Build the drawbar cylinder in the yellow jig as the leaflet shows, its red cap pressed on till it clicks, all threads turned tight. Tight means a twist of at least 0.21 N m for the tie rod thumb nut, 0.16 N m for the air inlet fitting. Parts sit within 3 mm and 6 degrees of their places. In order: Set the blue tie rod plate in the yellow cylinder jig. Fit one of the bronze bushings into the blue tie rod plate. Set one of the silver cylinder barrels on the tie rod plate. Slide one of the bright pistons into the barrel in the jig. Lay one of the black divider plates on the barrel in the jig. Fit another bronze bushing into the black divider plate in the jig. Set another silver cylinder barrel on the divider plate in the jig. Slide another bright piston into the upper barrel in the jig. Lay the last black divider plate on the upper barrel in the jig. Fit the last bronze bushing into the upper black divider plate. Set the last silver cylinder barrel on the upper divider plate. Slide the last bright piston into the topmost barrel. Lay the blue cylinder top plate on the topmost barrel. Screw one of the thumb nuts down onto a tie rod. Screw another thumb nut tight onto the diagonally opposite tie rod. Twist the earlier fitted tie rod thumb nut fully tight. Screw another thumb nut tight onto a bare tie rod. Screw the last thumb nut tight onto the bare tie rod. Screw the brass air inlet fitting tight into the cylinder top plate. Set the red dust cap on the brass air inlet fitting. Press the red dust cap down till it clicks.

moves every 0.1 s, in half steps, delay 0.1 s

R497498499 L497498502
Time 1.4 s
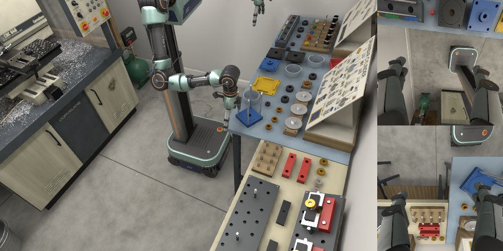C548 R515719453500600500545500589126t500425646i512574647m488574647e443676484 L577696632500600500456500410126t500575645i512426647m488426647e540610697

B499497500
B497491499
B494481498
B491471497
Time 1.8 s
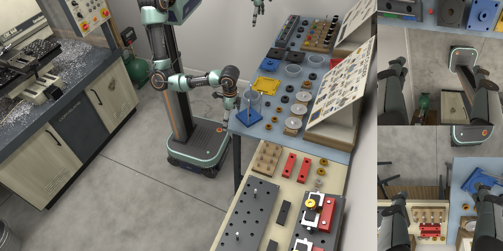C548 R513719451499600500545501589126t500425646i512574647m488574647e441676481 L575697630499600500455499411126t500575645i512426647m488426647e538610694

B488461497
R491502493 B486453496
L492494495 B484447495
B482442495
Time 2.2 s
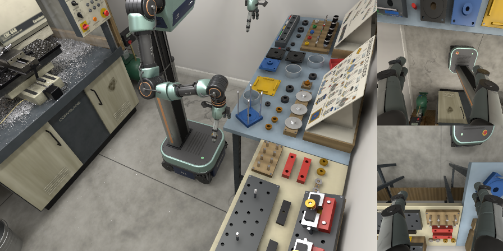C548 R497719435500600500546500589126t500425646i512574647m488574647e425676467 L561696613500600500454500411126t500575645i512426647m488426647e526610679

B480438495
B480435494
B480435494
B479434494
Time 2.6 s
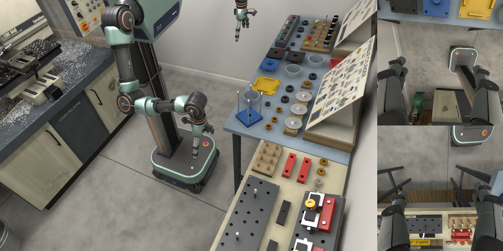C548 R472719411500600500548500588126t500425646i512574647m488574647e404676447 L539696588500600500453500412126t500575645i512426647m488426647e508610657

B479435494
B481439494
B483444495
B485449495
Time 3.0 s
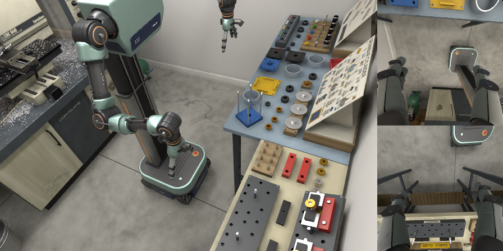C548 R450719391500600500549500587126t500425646i512574647m488574647e382676428 L520696567500600500451500413126t500575645i512426647m488426647e489610636

B487457496
B489464497
B491472498
B495482498
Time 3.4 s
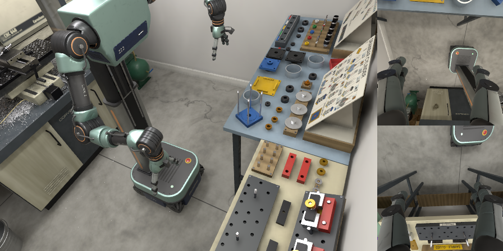C548 R438719380500600500550500587126t500425646i512574647m488574647e370676416 L510696555500600500450500413126t500575645i512426647m488426647e478610624

B497492499
hold
hold
hold
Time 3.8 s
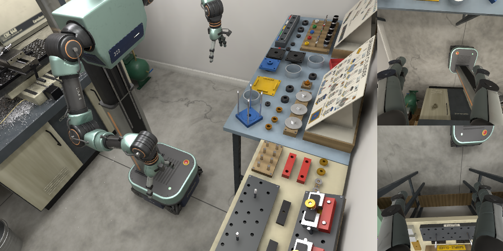C548 R438719380500600500550500587126t500425646i512574647m488574647e368676415 L510696555500600500450500413126t500575645i512426647m488426647e477610622

hold
hold
R493488497501500497500 L498496497t500497500i500503500m500503500e474570507
R497476499500500496500 L504498491502502499500t500489500i500511500m500511500e449642500
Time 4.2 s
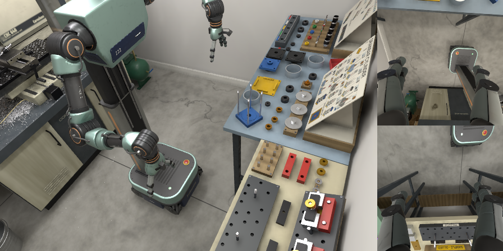C548 R437717380501600500550499587126t500425646i512574647m488574647e367676414 L510696554500600500450500413126t500573646i512428647m488428647e475615623

R499470503498500497500 L505500485500504500500t500492503i500507502m500507502e454656481
R499470503498500497500 L503500486500504500500t500499500i500501500m500501500e471614471
R498470501498500497500 L504500484500504500500t500499499i500503499m500503499
R497468499500500496500 L509500469498506497500t500499498i500502499m500502499
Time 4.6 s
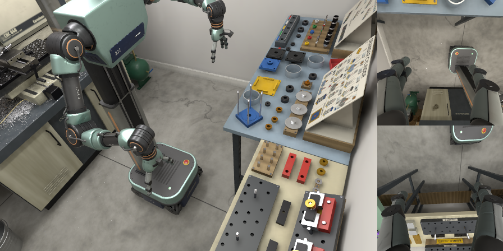C548 R437712380503600499550500587126t500425646i512574647m488574647e365674412 L511697552500600500448500415116t500568647i512434647m488434647e468641618

R497460499499500494500 L517500450496510493500t500497499i500503499m500503499
R496456498499500494500 L520500444498512492500t500493501i500505501m500505501
R496450500498500492500 L524502432496514489500t500479502i500516502m500516502
R497438502497500490500 L532504413489518481500t500497501i500504501m500504501
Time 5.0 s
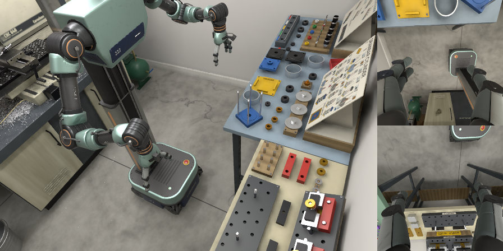C548 R437703380508600497550499587126t500425646i512574647m488574647e362670407 L516697539505600496441500420098t500558647i512442648m488442648e464666598

R497436502 L537504403489520478500t500506499i500495499m500495499
R497444499 L538504400494520483500t500511498
R497462499499500498500 L541504398496520489500
R500482500 L532502425497516495500
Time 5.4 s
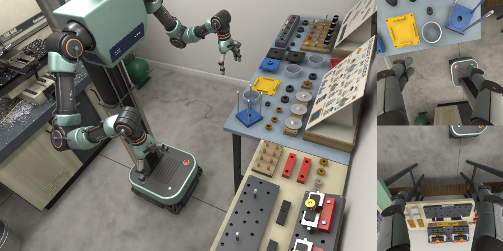C548 R437692380511599496550498587126t500425646i512574647m488574647e360665400 L525698518515598489429503429108t500564646i512438647m488438647e461680566

L513500471
L502500499499502498500
hold
hold
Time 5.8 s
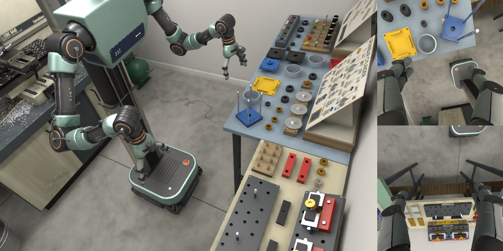C548 R437691380511599496550498587126t500425646i512574647m488574647e360665400 L527698514516598488427503432109t500564646i512437647m488437647e461680561

L498498501
hold
L502498492497500499500
L510492466484500496500
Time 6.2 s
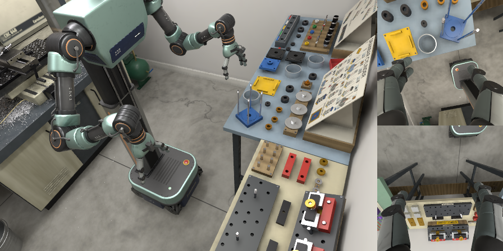C548 R437691380511599496550498587126t500425646i512574647m488574647e360665400 L528698513516598487427503432109t500564646i512437647m488437647e461680560

L520484437467500492500
L529472408453500491500
R497498502 L531464393442498493500
L533452384434492495500
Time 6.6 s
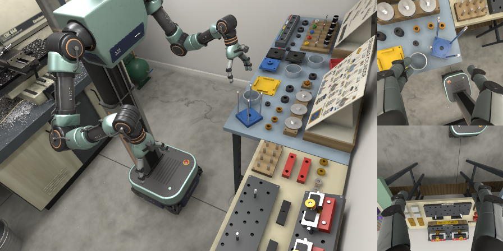C548 R437691380511599496550498587126t500425646i512574647m488574647e360665400 L534693494521588458427486433109t500564646i512437647m488437647e463679557

L533442387432490499500
L536428392428486504500
L537420403424482509500
L539414418424480513500
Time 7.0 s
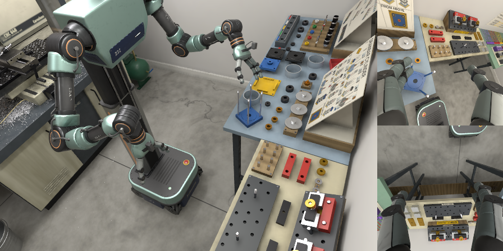C548 R437691380511599496550498587126t500425646i512574647m488574647e360665400 L543676468527552419436447445109t500564646i512437647m488437647e465679554

L544412434424478518500
L551412453426474521500
L556414469428472524500
L562420486430472528500
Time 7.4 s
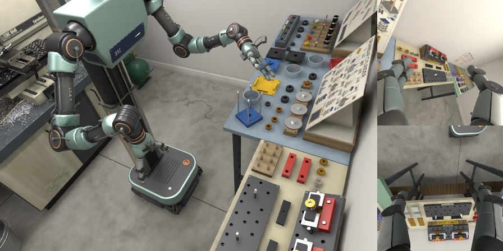C548 R437691380511599496550498587126t500425646i512574647m488574647e360665400 L554657458538511408456415472109t500564646i512437647m488437647e467677550

L567426502431470530500
L569436517434470530500
L571444529435468532500
L573454540436468534500
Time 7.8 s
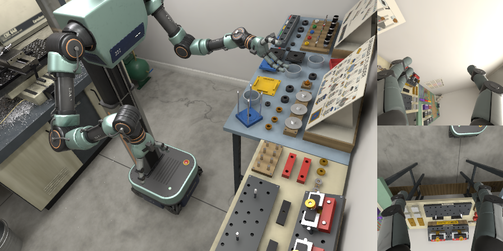C548 R437691380511599496550498587126t500425646i512574647m488574647e360665400 L570644462558480421480403510109t500564646i512437647m488437647e468676546

L572464550437468535500
L570476558438466537500
L566486563440466536500
L559498567441466538500
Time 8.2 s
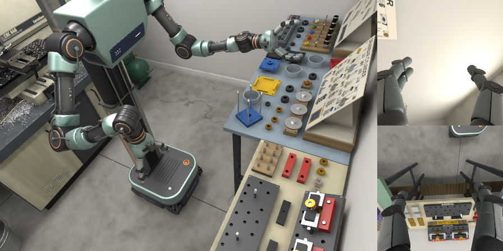C548 R437691380511599496550498587126t500425646i512574647m488574647e360665400 L584640473578469446497411545109t500564646i512437647m488437647e470675542

L554508566443466537500
L546518565445468537500
L539530565445468540500
L529542564442466544500
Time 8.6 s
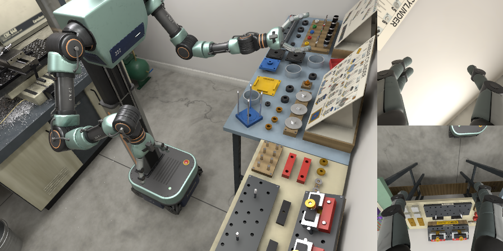C548 R437691380511599496550498587126t500425646i512574647m488574647e360665400 L596646489597481482504442581109t500564646i512437647m488437647e471673539

L522550559443466546500
L510562552444466547500
L499568540447468548500
L484576528447468551500
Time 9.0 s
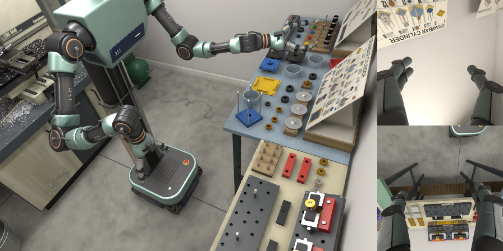C548 R437691380511599496550498587126t500425646i512574647m488574647e360665400 L598660500599514507496480598109t500564646i512437647m488437647e473671534

L474578518449470551500
L461578505455472553500
L450574495460474554500
L443566487465478551500
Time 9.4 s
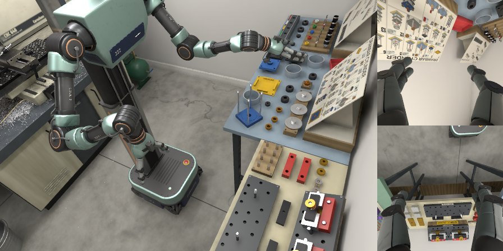C548 R437691380511599496550498587126t500425646i512574647m488574647e360665400 L590677500586549514480505598109t500564646i512437647m488437647e474669530

L440558482469480549500
L437552477473484549500
L433546475477486547500
L431538474480488545500
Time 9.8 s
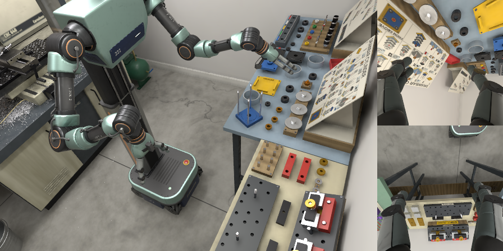C548 R437691380511599496550498587126t500425646i512574647m488574647e360665400 L575690494559580510463516591109t500564646i512437647m488437647e475667527

L431532474484490543500
L430526477487492540500
L427520476488494542500
L426514477490496541500
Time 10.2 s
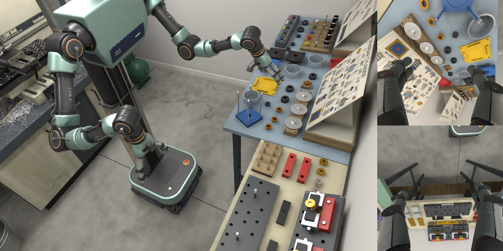C548 R437691380511599496550498587126t500425646i512574647m488574647e360665400 L559696488531595504454512588109t500564646i512437647m488437647e475665525

L427512479491496540500
L430508481495496538500
L434504484497498537500
L452510489498500527500
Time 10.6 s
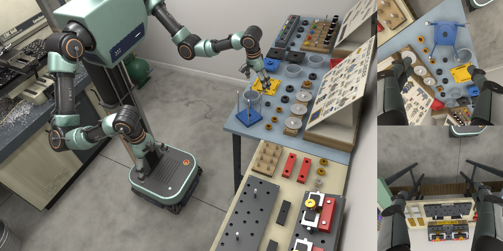C548 R437691380511599496550498587126t500425646i512574647m488574647e360665400 L544698483505600501450502587109t500564646i512437647m488437647e476664523

L470518497498500515500
L485516502500500507500
L495506503
hold
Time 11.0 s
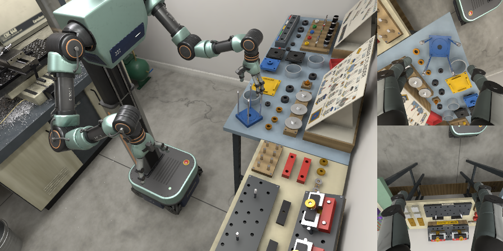C548 R437691380511599496550498587126t500425646i512574647m488574647e360665400 L541701483500600500450500587109t500564646i512437647m488437647e476664523

hold
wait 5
L499496505
L500496507
L499498505
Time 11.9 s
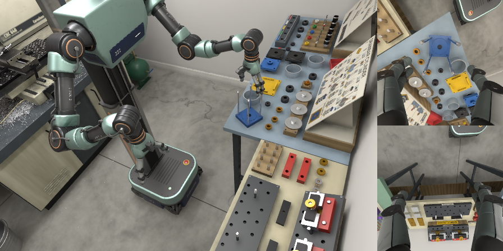C548 R437691380511599496550498587126t500425646i512574647m488574647e360665400 L542700483500600500450500587109t500564646i512437647m488437647e476664523

hold
hold
L496514498
L493530497498500501500
L493550497
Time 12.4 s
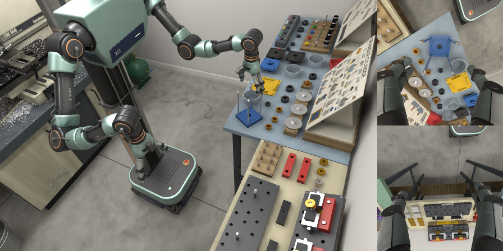C548 R437691380511599496550498587126t500425646i512574647m488574647e360665400 L541704482500600500450500587109t500564646i512437647m488437647e475665523

L497562499
L498566501
L499566503
L498568504
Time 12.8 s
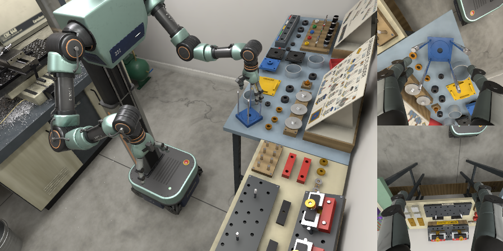C548 R437691380511599496550498587126t500425646i512574647m488574647e360665400 L541716482500600500450500587109t500564646i512437647m488437647e474666524

L498568504
L499566503
L499566503
L498568501
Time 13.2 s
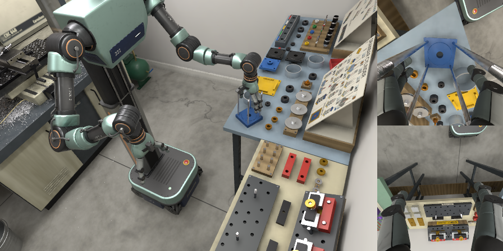C548 R437691380511599496550498587126t500425646i512574647m488574647e360665400 L541733482500600500450500587109t500564646i512437647m488437647e474667525

L498566501
L499560503
L499554503
L498542504
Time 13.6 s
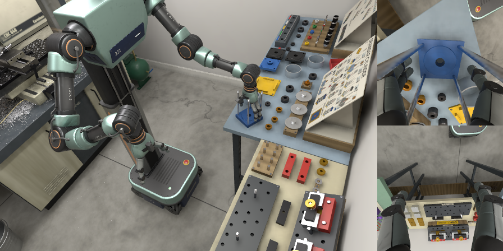C548 R437691380511599496550498587126t500425646i512574647m488574647e360665400 L541745482500600500450500587109t500564646i512437647m488437647e477664524

L498526501
L498512501
hold
hold
